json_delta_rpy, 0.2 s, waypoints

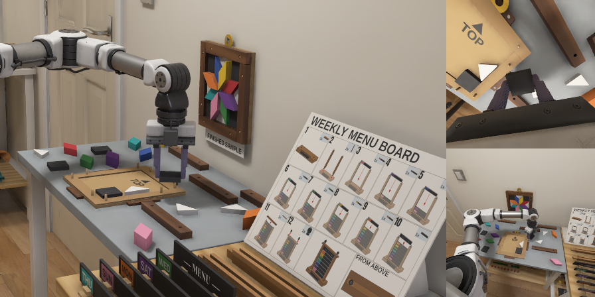R 709 -70 71, 0 1 -100, 96 -27 0, 48. Base. Camera 294 -1666 598, 31 91 -27, 95 -31 4

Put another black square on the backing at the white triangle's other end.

{"arm": {"position": {"x": -11.6, "y": 51.6, "z": -7.5}, "rotation": {"roll": -0.1, "pitch": 0.0, "yaw": 19.3}, "grip": 0.37}}
